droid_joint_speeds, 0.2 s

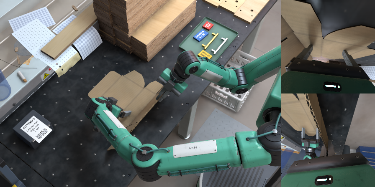R joints 30 -11 -38 107 19 -102 145, 521 144 1017, 32 47 -82, -95 13 -29, 3. L joints 74 34 -95 59 128 -63 92, 699 196 879, -8 -64 -77, 99 -12 0, 104. Torso joints 702. Base. Camera 168 876 2308, 28 -46 -84, -87 -50 -2

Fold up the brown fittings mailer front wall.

[0.42, 0.04, 0.23, -0.50, 0.83, -0.21, 0.36, 1.00, 0.00, 0.00, 0.00, 0.00, 0.00, 0.00, 0.00, 0.06, 0.002, 0.000, 0.000, 0.00]
